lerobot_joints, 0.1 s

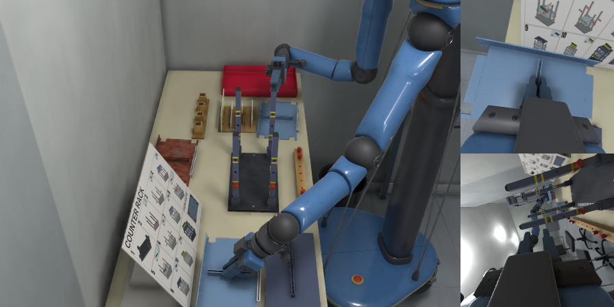R joints 34 -7 102 89 -105 9, 409 -175 252, 31 95 -5, -9 -2 -100, 24. L joints 38 33 54 31 -63 -56, 640 528 117, 60 -10 -79, -16 -99 0, 10. Torso joints 732. Base. Camera 717 1419 1246, -7 -77 -63, -100 10 0
{"right_j1.pos": 33.5, "right_j2.pos": -7.3, "right_j3.pos": 102.3, "right_j4.pos": 88.7, "right_j5.pos": -105.4, "right_j6.pos": 9.0, "right_grip.pos": 26, "left_j1.pos": 38.2, "left_j2.pos": 32.5, "left_j3.pos": 53.9, "left_j4.pos": 30.7, "left_j5.pos": -62.6, "left_j6.pos": -56.2, "left_grip.pos": 10, "t1.pos": 732.4, "forward.pos": 0.0, "left.pos": 0.0, "turn_left.pos": 0.0}

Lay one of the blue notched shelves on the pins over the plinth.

{"right_j1.pos": 33.7, "right_j2.pos": -7.4, "right_j3.pos": 101.4, "right_j4.pos": 88.4, "right_j5.pos": -105.4, "right_j6.pos": 8.0, "right_grip.pos": 26, "left_j1.pos": 38.2, "left_j2.pos": 32.5, "left_j3.pos": 53.2, "left_j4.pos": 31.0, "left_j5.pos": -61.8, "left_j6.pos": -56.8, "left_grip.pos": 0, "t1.pos": 758.2, "forward.pos": 0.0, "left.pos": 0.0, "turn_left.pos": 0.0}
